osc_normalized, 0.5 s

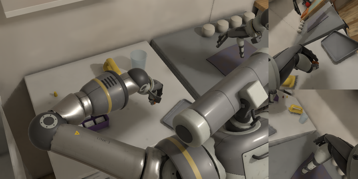R 600 -280 179, 0 0 -100, 91 42 0, 81, tips 13 -10 103, 18 89 104, 3 90 105, -11 90 102, -24 88 86. L 569 62 86, 0 1 -100, -47 88 1, 5, tips 13 -28 104, 21 -46 105, 5 -46 106, -8 -34 49, -18 -34 45. Camera -30 436 897, 61 -30 -73, -43 -90 1

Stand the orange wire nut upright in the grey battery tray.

[0.000, 0.000, 0.000, 0.000, 0.000, 0.000, -1.00, 0.000, 0.000, 0.000, 0.000, 0.000, 0.000, 0.000, 0.000, 0.000, 0.000, 0.000, 0.000, 0.000, 0.000, 0.000, -0.207, -0.570, -0.151, -0.006, 0.006, -0.211, 1.00, 0.000, 0.000, 0.000, 0.000, 0.000, 0.000, 0.000, 0.000, 0.000, 0.000, 0.000, 0.000, 0.000, 0.000, 0.000]
